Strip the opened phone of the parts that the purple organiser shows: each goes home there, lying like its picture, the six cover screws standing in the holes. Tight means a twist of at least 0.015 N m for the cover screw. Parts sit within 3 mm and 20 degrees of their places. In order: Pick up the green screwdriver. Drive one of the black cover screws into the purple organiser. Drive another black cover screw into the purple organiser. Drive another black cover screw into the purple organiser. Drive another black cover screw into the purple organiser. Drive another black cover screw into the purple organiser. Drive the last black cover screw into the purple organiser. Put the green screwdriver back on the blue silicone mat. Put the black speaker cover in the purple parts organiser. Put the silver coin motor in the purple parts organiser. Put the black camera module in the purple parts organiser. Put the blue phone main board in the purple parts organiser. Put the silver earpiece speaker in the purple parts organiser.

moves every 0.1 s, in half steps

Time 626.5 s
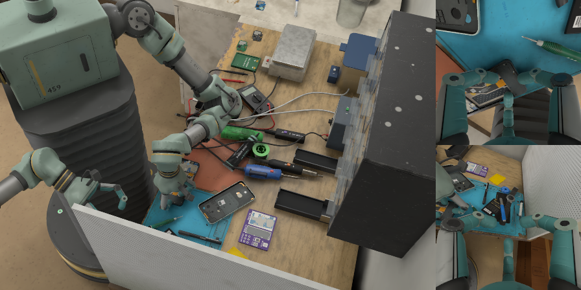C555 R438782389578550463450515415044t500470632i526515633m474515632e346738360 L470815424500600500469500405037t500526632i523487632m477487633e507773481

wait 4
Lt500502502
hold
hold
hold
Lt500498501i497502500m503502500
Lt500496501i496502500m504502500
L499500502i496502500m504502500
Lt500500499i499501499m502501499
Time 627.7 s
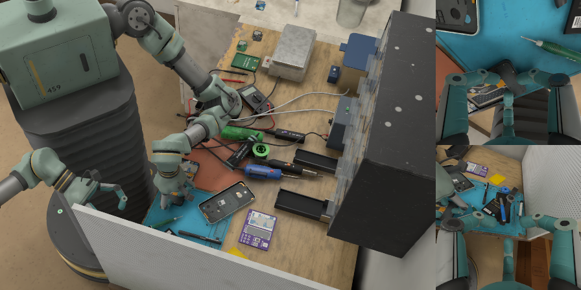C555 R438783389578550463450515415044t500470632i526515633m474515632e346738360 L470815424500600500469500405031t500524632i520488632m480488633e507773481

Lt500498499i497502498m504502498
Lt500496498i495504497m506504496
Li494504497
Lt500494498m505504497
Lt500495498i496503498m504503498
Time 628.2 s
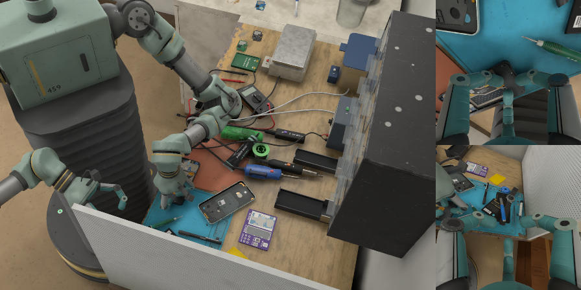C555 R438783389578550463450515415044t500470632i526515633m474515632e346738360 L470816424500600500469500405020t500521631i515492629m486491629e507773482

Lt500501502i504498503m496498503
hold
Lt500503503
Lt500503503i503498502m496498502
hold
